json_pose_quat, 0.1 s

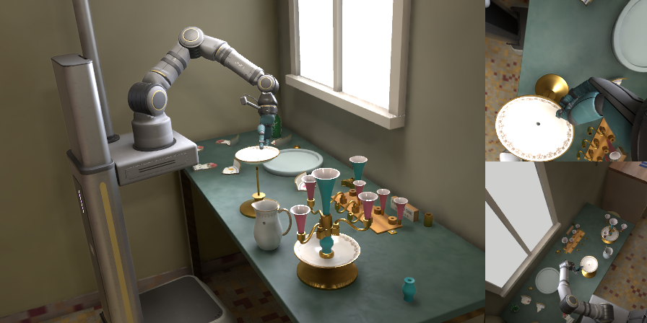R 330 -259 187, -60 -67 -43, 29 32 -90, 0, tips 13 34 104, 19 43 105, 5 44 105. Base. Camera -441 -1538 761, 44 81 -38, 86 -50 -7
{"arm": {"position": [0.330, -0.259, 0.187], "rotation": [0.188, -0.303, -0.789, 0.500], "gripper": 0.000, "thumb": [0.013, 0.034, 0.104], "index": [0.019, 0.043, 0.105], "middle": [0.005, 0.044, 0.105]}, "base": [0.000, 0.000, 0.000]}

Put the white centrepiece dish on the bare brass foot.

{"arm": {"position": [0.327, -0.260, 0.182], "rotation": [0.198, -0.323, -0.782, 0.495], "thumb": [0.018, 0.072, 0.078], "index": [0.016, 0.028, 0.097], "middle": [0.003, 0.025, 0.093]}}
